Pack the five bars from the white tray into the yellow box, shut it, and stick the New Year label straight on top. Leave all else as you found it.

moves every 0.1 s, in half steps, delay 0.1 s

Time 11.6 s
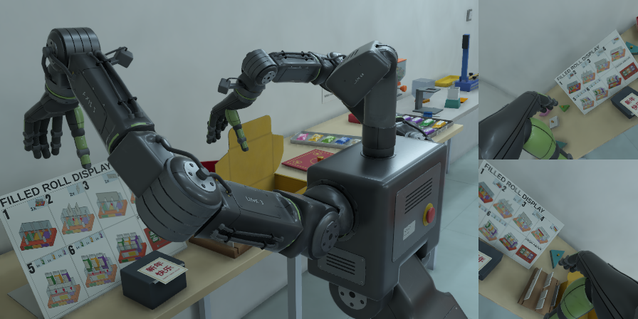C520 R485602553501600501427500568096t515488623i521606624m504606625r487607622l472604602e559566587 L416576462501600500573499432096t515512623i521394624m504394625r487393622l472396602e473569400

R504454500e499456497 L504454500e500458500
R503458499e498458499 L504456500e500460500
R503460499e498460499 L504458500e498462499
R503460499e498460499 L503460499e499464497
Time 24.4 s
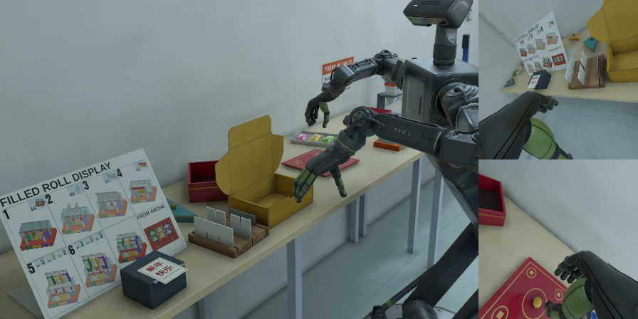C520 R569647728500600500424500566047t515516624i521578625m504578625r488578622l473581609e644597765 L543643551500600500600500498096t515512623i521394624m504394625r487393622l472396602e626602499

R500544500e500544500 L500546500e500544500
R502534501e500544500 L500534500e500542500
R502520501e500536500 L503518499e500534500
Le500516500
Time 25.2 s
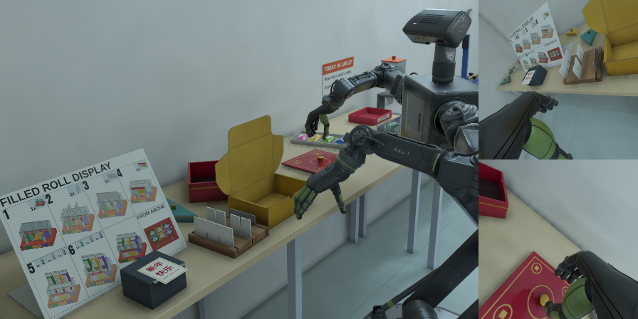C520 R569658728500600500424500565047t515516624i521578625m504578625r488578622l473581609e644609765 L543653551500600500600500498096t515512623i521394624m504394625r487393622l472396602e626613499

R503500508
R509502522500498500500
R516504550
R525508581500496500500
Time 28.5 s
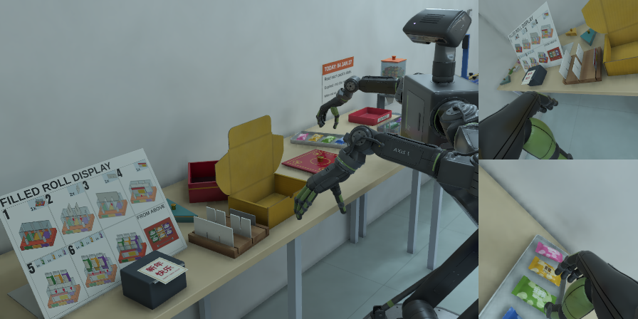C520 R593675806499600500416499554050t515514624i521580625m504580625r488580622l473583609e680621756 L543653551500600500600500498096t515512623i521394624m504394625r487393622l472396602e626613499

R498548490502500501500
R497538496 L498500499
R499530497
R499518497
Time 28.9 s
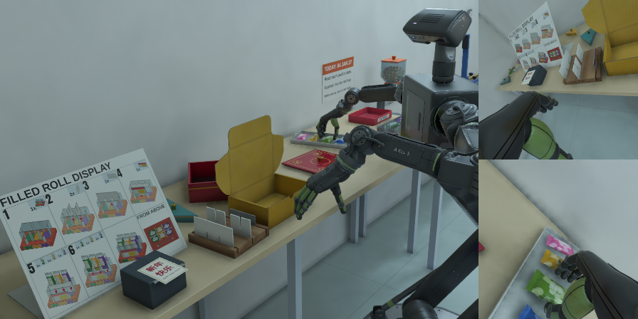C520 R593685804498600501416498554051t515514624i521580625m504580625r488580622l473583609e680623756 L543653551500600500600500498096t515512623i521394624m504394625r487393622l472396602e626613499

R500510500
hold
hold
Rt501500501m500500501
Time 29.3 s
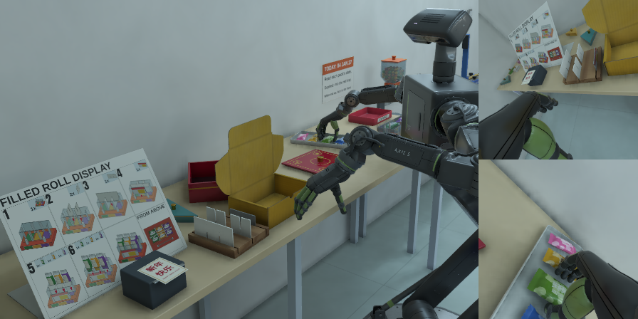C520 R593687804498600501416498554051t514514624i521580625m504580625r488580622l473583609e679623756 L543653551500600500600500498096t515512623i521394624m504394625r487393622l472396602e625613499

hold
hold
R501504498
R501502498
R500500500
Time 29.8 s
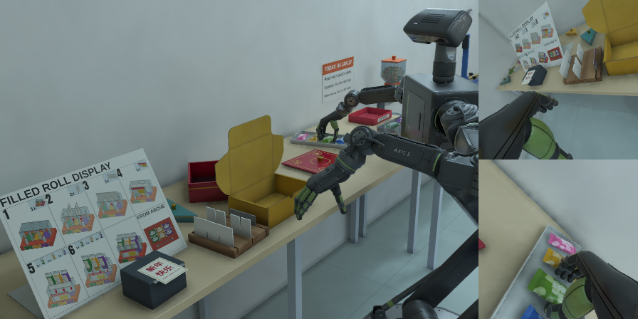C520 R593686804499600501416498554050t514514625i521580625m504580626r488580622l473583609e679623756 L543653551500600500600500498096t515512623i521394624m504394625r487393622l472396602e625613499

hold
Rm500500499
Rt501500500
Rt502502500i500493500m500493500r500493500l499494500
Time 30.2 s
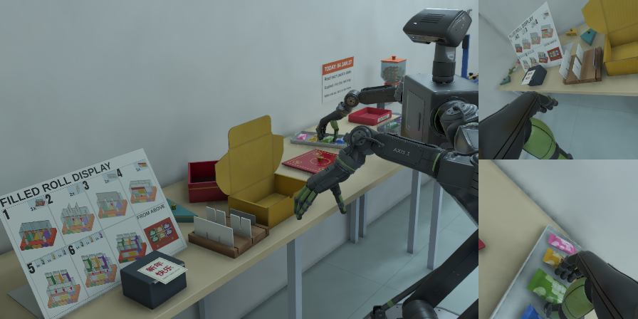C520 R593686804498600501416498554050t515514625i521580625m504579625r488580622l473583609e679623756 L543653551500600500600500498096t515512623i521394624m504394625r487393622l472396602e625613499

Rt502503500i501494501m499494502r499492501l499488501
Rt503518500i501494501m499494502r499492501l499488501
Ri500494501m500493501r499492501l499489500
Ri500493501m500491500r500491500l501490499
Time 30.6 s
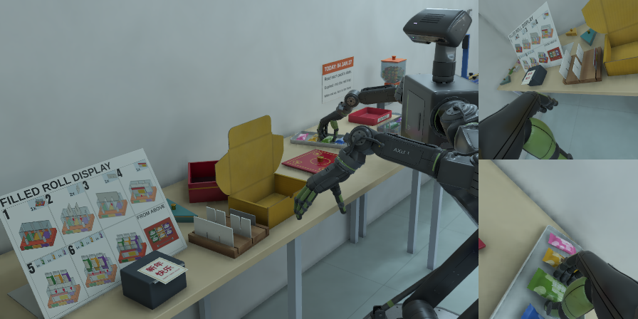C520 R593686804498600501416498554037t516521625i522573626m503573627r487572623l471571610e679623756 L543653551500600500600500498096t515512623i521394624m504394625r487393622l472396602e625613499

Ri500492500m501491499r501491499
Ri500490499m501490498r501492499
Ri499491498
Rm500496499
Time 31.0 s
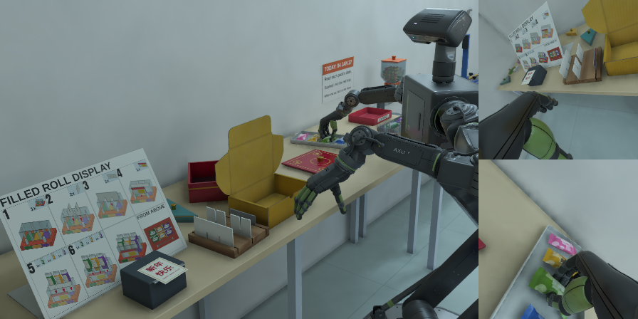C520 R593686804498600501416498554019t518529625i522564627m504562626r487562622l472563609e679623756 L543653551500600500600500498096t515512623i521394624m504394625r487393622l472396602e625613499

hold
hold
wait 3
R500490500
R500478500
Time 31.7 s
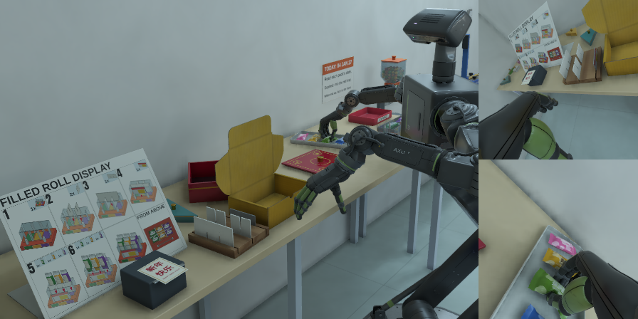C520 R593686804498600501416498554015t518530625i521561625m504561626r487560622l472562609e679623756 L543653551500600500600500498096t515512623i521394624m504394625r487393622l472396602e625613499

R500454500t501503500
R501436498e508496497
R501430498
R501434498t500502499
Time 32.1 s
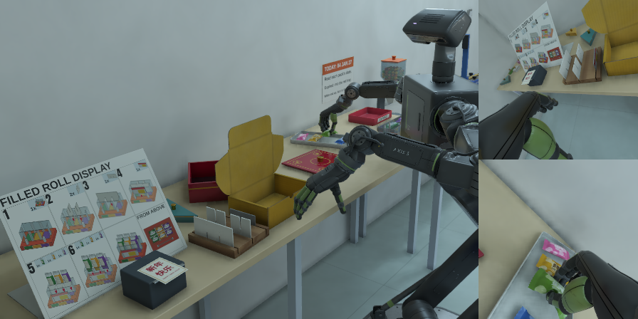C520 R593676804498600501416498554015t518531625i521561625m504561626r487560622l472562609e680622755 L543653551500600500600500498096t515512623i521394624m504394625r487393622l472396602e625613499

R499450497t500502499
R498470499
R498486499
hold
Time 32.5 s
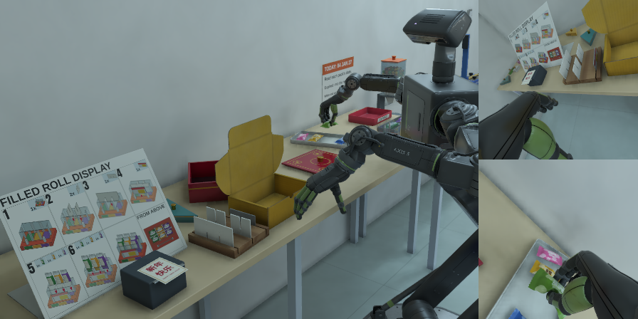C520 R593667804498600501416498554014t518531625i521561625m504561626r487560622l472562609e681620756 L543653551500600500600500498096t515512623i521394624m504394625r487393622l472396602e625613499

hold
hold
hold
hold
hold
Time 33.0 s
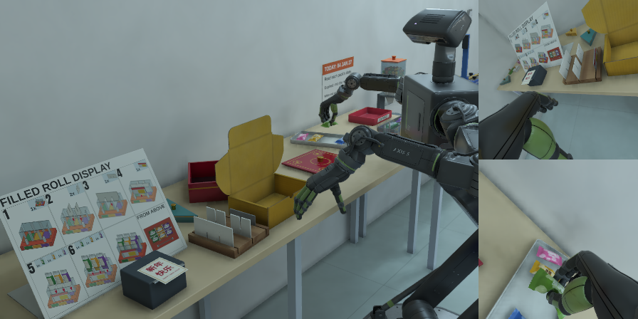C520 R593667804498600501416498554014t518532625i521561625m504561626r487560622l472562609e681620756 L543653551500600500600500498096t515512623i521394624m504394625r487393622l472396602e625613499

hold
R492496485
R484494468500502500500
R472488442e500500500
R459484418500502500500e495502502
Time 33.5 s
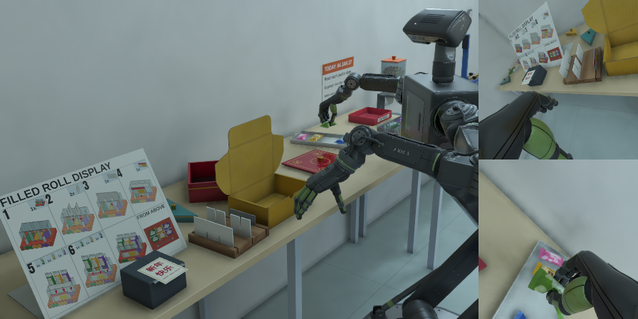C520 R591667801498600501416498555014t518532625i521561625m504561626r487560622l472562609e681620756 L543653551500600500600500498096t515512623i521394624m504394625r487393622l472396602e625613499

R448482395500502500500e485494508
R441480383498504499500e472490516
R439480377e454490522
R439478377498502499500e439486526
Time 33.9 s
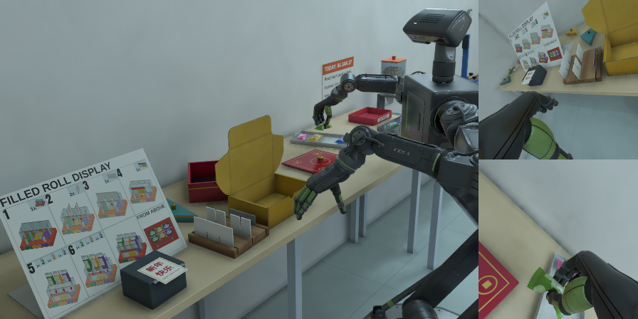C520 R580663777498600501418498557014t518532625i521561625m504561626r487560622l472562609e675619759 L543653551500600500600500498096t515512623i521394624m504394625r487393622l472396602e625613499

R441480378498504499500e426478529
R441478378e406470528
R439478377498502499500e390466525
R439478377498504499500e374462517
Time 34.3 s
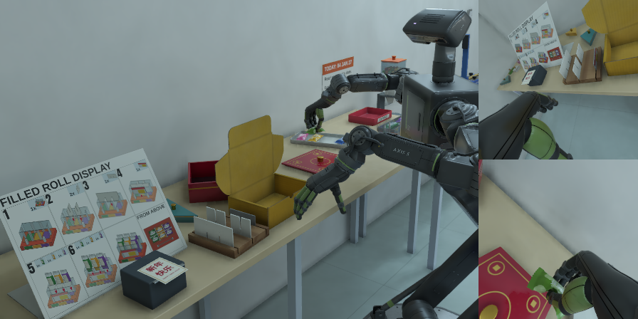C520 R569659755499600501419499558014t518532625i521561625m504561626r487560622l472562609e662615763 L543653551500600500600500498096t515512623i521394624m504394625r487393622l472396602e625613499

R444480377
R451484376498502499500
R464486372498502499500
R477488369498504499500
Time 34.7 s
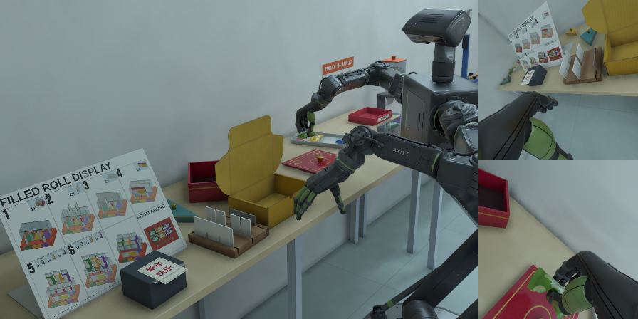C520 R555655725500600501420499560014t518532625i521561625m504561626r487560622l472562609e627603763 L543654551500600500600500498096t515512623i521394624m504394625r487393622l472396602e625613499

R494494366
R505498365498502499500e367462429
R510498365498502499500e372464416
R508498364e375470395
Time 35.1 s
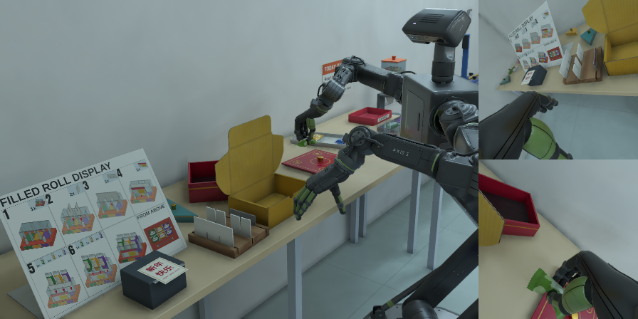C520 R554654700500600500421500562014t518532625i521561625m504561626r487560622l472562609e605597754 L543654551500600500600500498096t515512623i521394624m504394625r487393622l472396602e625613499

R501500365498502499500e386474383
R487500371498504499500e404466372
R465500379e424476377
R447502384e438496379
